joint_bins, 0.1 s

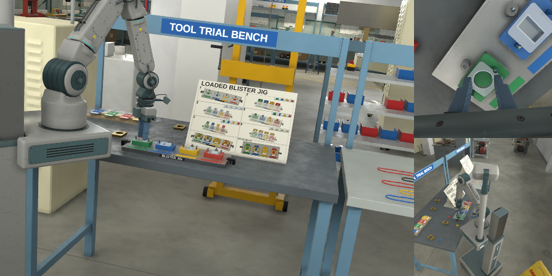R joints -17 33 -10 131 19 17 0, 426 58 893, 0 1 -100, -17 -99 -1, 33. Torso joints 592. Base. Camera -677 -1470 1423, 66 70 -26, 74 -66 11

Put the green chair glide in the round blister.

120 124 125 129 127 131 135 76 128 128 128 128
